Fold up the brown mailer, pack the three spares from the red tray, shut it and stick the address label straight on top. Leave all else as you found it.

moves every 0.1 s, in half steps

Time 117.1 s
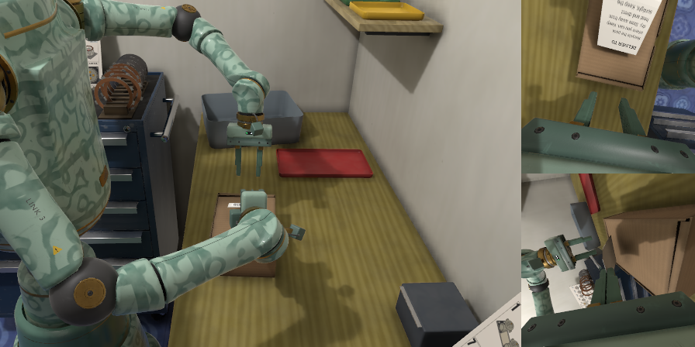C530 R497634450485537592499593462000e443609362 L498641494499598479400500502040e452559553

hold
hold
R500506504
R499514506
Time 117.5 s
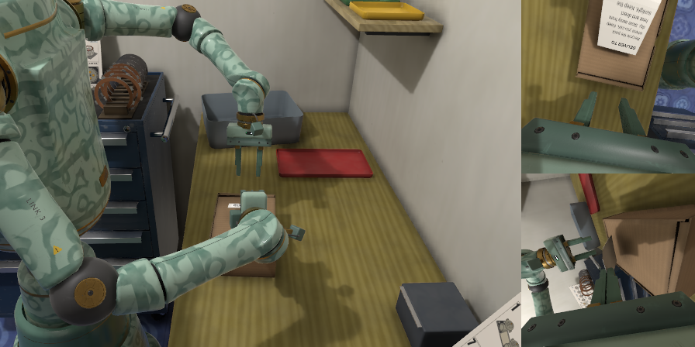C530 R497634450485537592500593463000e443609362 L498641494499598479400500502040e452559554

R499520506
R500526504
R498528499
R498528495 L500500496
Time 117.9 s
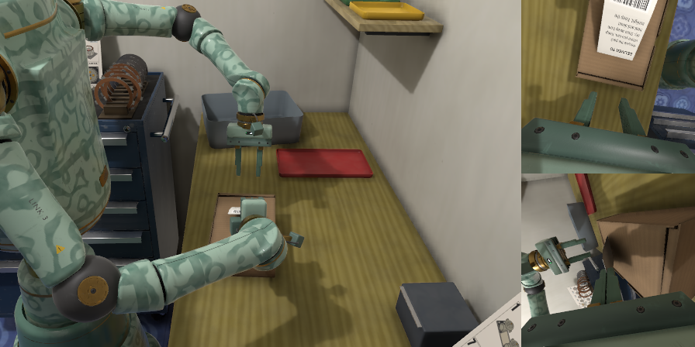C530 R497640451485537592499593463000e442610364 L498641494499598479400500502040e452559554

R498526490 L499504475
R499526488 L500508451
R499526488 L499512426
R500526491 L498514412
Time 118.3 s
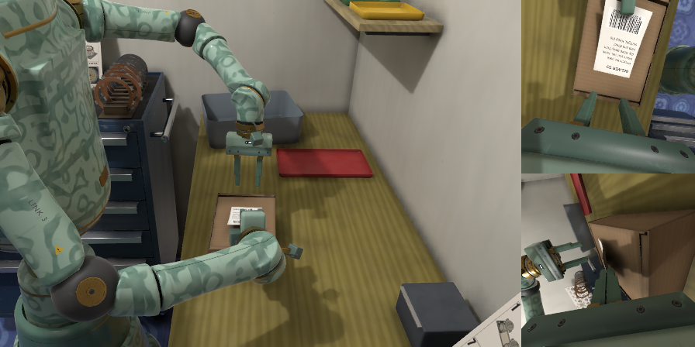C530 R497645449485537592500593463000e441611365 L497643484499598479400500502040e455561547

R499522493 L499522421
R500518496 L498528441
L500530469
L499530488
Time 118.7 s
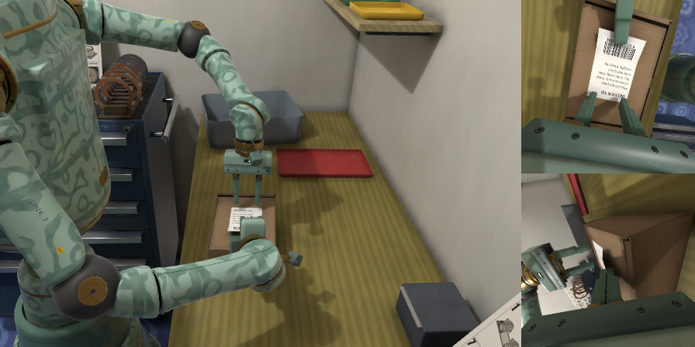C530 R497649448485537592499593463000e441612367 L497648472499598480400500502040e459566538

R498500499 L499526497
L500522500
hold
hold
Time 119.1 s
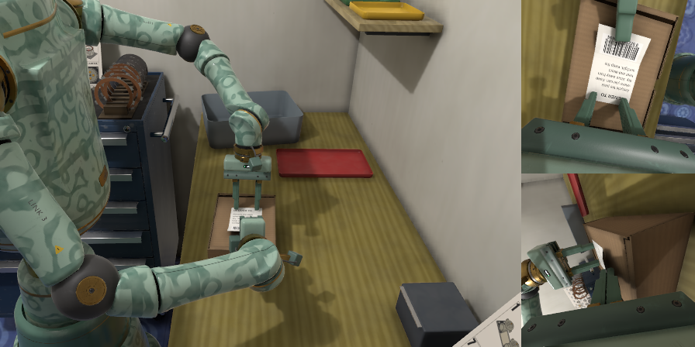C530 R497649448486537592500593463000e441612366 L497652471500598479400500502039e459569536

hold
R499498497499498502510 L498508499
R500496496499498502509
R500500482
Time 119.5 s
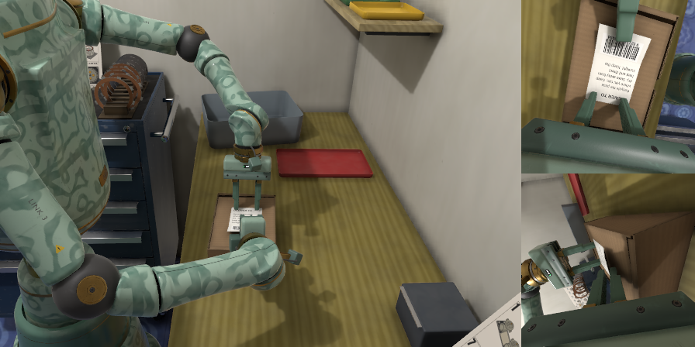C530 R497648448485537592499593463008e441612366 L497652471500598479400501502040e459569536

R500498473
R502494461
R501488452500500500511 L497506501
R500478437 L498492499
